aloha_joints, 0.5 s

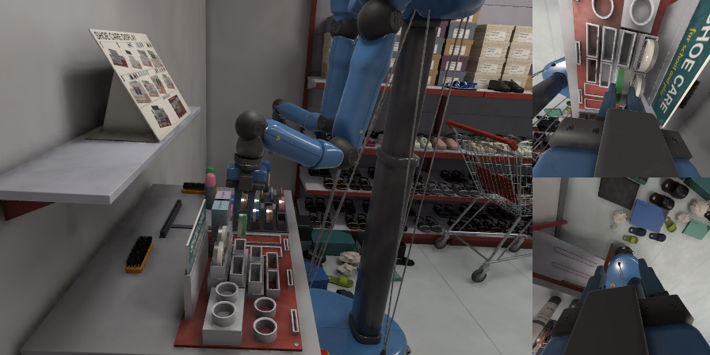R joints 52 -2 101 1 -99 0, 295 -484 926, 1 0 -100, -79 -62 -1, 59. L joints 32 6 109 0 -112 59, 414 421 1020, 5 2 -100, 100 0 5, 21. Torso joints 836. Base. Camera 381 1239 1421, -2 -94 -35, -100 0 5
[0.555, 0.108, 1.895, 0.007, -1.949, 1.022, 0.22, 0.904, -0.038, 1.768, 0.011, -1.728, 0.005, 0.63, 0.836, 0.000, 0.000, 0.000]

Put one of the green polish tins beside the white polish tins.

[0.650, 0.209, 1.617, 0.002, -1.824, 0.927, 0.12, 0.904, -0.037, 1.767, 0.011, -1.727, 0.004, 0.63, 0.836, 0.000, 0.000, 0.000]
